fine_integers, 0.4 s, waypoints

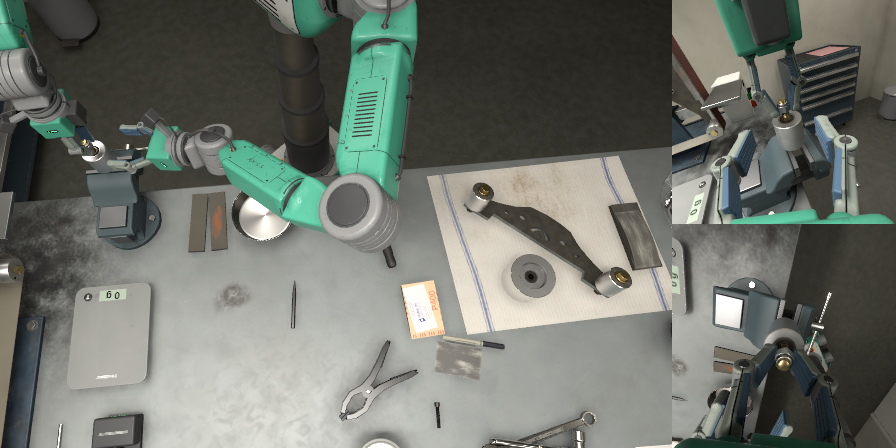R 545 -19 227, 0 -2 -100, -62 -79 1, 19. L 498 42 234, 60 -78 -20, -79 -61 0, 66. Base. Camera 500 662 1010, -24 -24 -94, -72 70 0
54454,-1878,22686,29566,-10198,86,1930,49820,4215,23445,18609,-9172,15246,6629,0,0,0

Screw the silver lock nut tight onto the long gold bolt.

54412,-1898,22669,28873,-11957,70,77,49830,4225,23442,18610,-9170,15244,6631,-4,-48,-3
